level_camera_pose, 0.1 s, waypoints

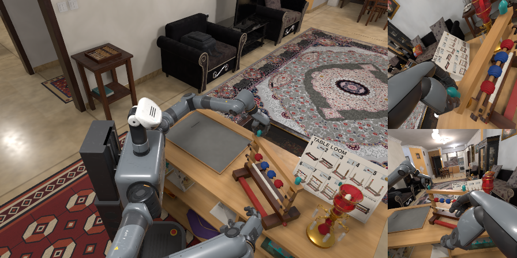R 183 843 477, -24 66 71, 87 -17 45, 55, tips 17 11 124, 27 82 124, 6 83 124, -13 40 66. L 358 886 976, 1 100 0, -99 1 16, 12, tips 17 -31 123, 25 -61 125, 6 -59 124, -14 -42 56. Base. Camera 1223, 1 66 75, 100 -2 0
R546711369476566571587483545055t500500500i500500500m500500500r500500500 L589722494501600500401501516012t500500500i500500500m500500500r500500500 B500500500

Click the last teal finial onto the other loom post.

L589724494500600500401500517000t502482494i499512496m500504498
